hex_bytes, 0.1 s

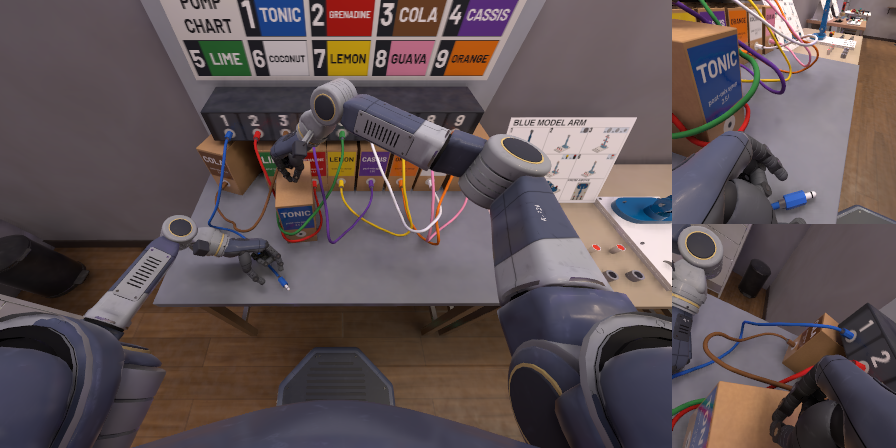R -114 421 440, 0 100 0, -94 0 34, 0, tips 15 40 123, 17 52 125, 6 44 68, -10 41 60, -21 41 54. L -178 591 247, 42 76 -49, -75 0 -66, 26, tips 15 -19 124, 15 -76 125, 6 -44 74, -10 -40 66, -22 -39 60. Base. Head 0 55. Camera 1449, 0 82 57, 100 0 0

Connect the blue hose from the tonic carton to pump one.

800800800800800800FFF8008008008008008008008008008008008008008008007FA7E482B800800800BE77FF7E6800800823801800800800800800800800800800800800800800800
